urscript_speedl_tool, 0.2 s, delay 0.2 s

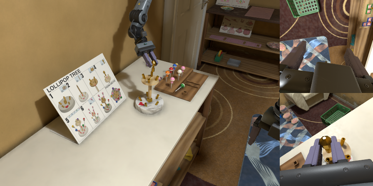R 71 551 1059, 43 55 -72, -86 2 -51, 25. L 376 506 445, 0 100 0, -68 0 73, 94. Base. Camera 814, 0 57 82, 100 -1 0

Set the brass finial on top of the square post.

speedl(in_tool([-0.004, 0.004, 0.003, 0.01, 0.03, 0.00]), a=5) # right
rq_move(255) # right
speedl(in_tool([0.000, 0.000, 0.000, 0.00, 0.00, 0.00]), a=5) # left
rq_move(0) # left
set_base([0.000, 0.000, 0.00])
